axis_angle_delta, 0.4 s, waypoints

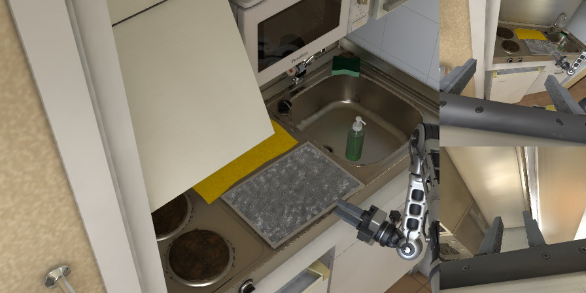R 274 -452 940, 86 -50 11, 8 -8 -99, 32. L 436 330 1296, 34 -88 -34, -93 -37 3, 110. Camera 433 651 2306, 10 -69 -71, -99 -10 -5

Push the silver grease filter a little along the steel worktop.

right position: -3.5 4.1 3.6; rotation: -0.56 -0.34 0.76 17.6
left position: 0.0 0.0 0.0
